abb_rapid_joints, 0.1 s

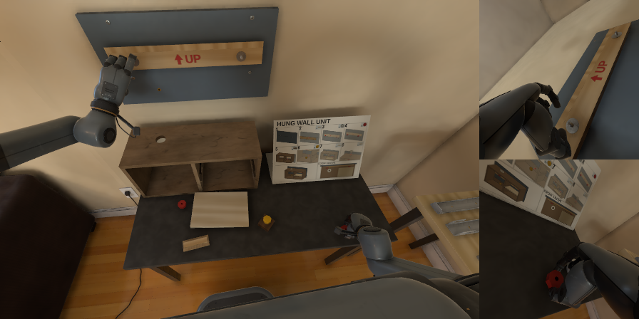R joints -20 69 -45 96 -21 -38 122, 322 -469 33, 0 -1 -100, 79 -61 1, 15, tips 16 24 123, 25 67 125, 6 44 67, -13 41 59. L joints 65 66 -86 72 -90 -57 150, 752 229 520, 100 -6 0, 3 50 -87, 25, tips 17 -18 107, 27 -75 109, 6 -44 74, -13 -40 67. Torso joints 702. Base. Head -9 52. Camera 125 -11 811, 61 -9 -78, -15 -99 0
T_ROB_R: MoveAbsJ [-20.5,69.1,-44.9,95.5,-21.2,-38.4,122.2], vmax, fine, tool0;
T_ROB_R: g_MoveTo 15.2;
T_ROB_R: Set_thumb [15.7,23.7,123.2];
T_ROB_R: Set_index [25.3,66.7,124.6];
T_ROB_R: Set_middle [5.6,44.0,66.5];
T_ROB_R: Set_ring [-13.3,40.7,58.9];
T_ROB_L: MoveAbsJ [65.0,65.6,-86.4,72.1,-89.8,-57.4,150.3], vmax, fine, tool0;
T_ROB_L: g_MoveTo 25.2;
T_ROB_L: Set_thumb [17.1,-17.6,107.3];
T_ROB_L: Set_index [26.5,-75.0,109.3];
T_ROB_L: Set_middle [5.6,-43.7,74.5];
T_ROB_L: Set_ring [-13.1,-40.3,66.6];
Set_torso [702.3];
Set_base [0.0,0.0,0.0];
Set_head [-8.7,51.7];

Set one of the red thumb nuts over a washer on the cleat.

T_ROB_R: MoveAbsJ [-20.4,69.1,-44.9,95.5,-21.2,-38.3,122.2], vmax, fine, tool0;
T_ROB_R: g_MoveTo 0.6;
T_ROB_R: Set_thumb [18.4,39.4,119.8];
T_ROB_R: Set_index [24.3,50.7,119.6];
T_ROB_R: Set_middle [5.6,44.0,64.8];
T_ROB_R: Set_ring [-13.2,41.2,57.9];
T_ROB_L: g_MoveTo 25.4;
T_ROB_L: Set_thumb [17.0,-17.6,107.3];
T_ROB_L: Set_index [26.8,-75.2,109.8];
T_ROB_L: Set_middle [5.6,-43.8,74.6];
T_ROB_L: Set_ring [-13.3,-40.3,65.9];
